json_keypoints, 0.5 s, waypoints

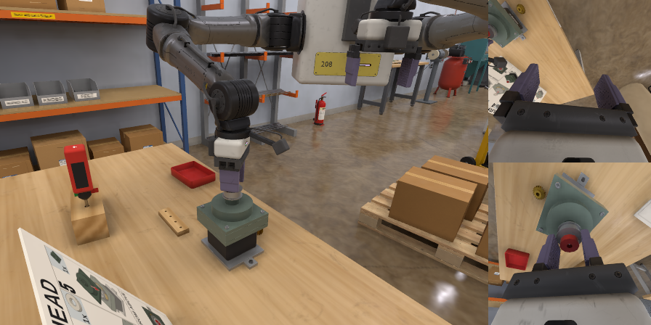R 525 -349 180, 1 0 -100, 98 -20 1, 38. L 490 -69 393, 0 0 -100, 0 100 0, 94. Base. Camera 1073 -327 467, -91 0 -41, -1 100 2
{"right": {"points": [524.1, -348.8, 300.2, 496.3, -343.6, 180.0, 553.4, -355.0, 180.4]}, "left": {"points": [490.3, -68.6, 512.8, 490.2, -11.6, 392.8, 490.2, -125.6, 392.8]}, "base": [0.0, 0.0, 0.000]}

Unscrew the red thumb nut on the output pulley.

{"right": {"points": [523.8, -348.5, 300.2, 514.7, -347.5, 180.1, 534.5, -350.4, 180.3]}, "base": [0.1, 0.1, 0.000]}
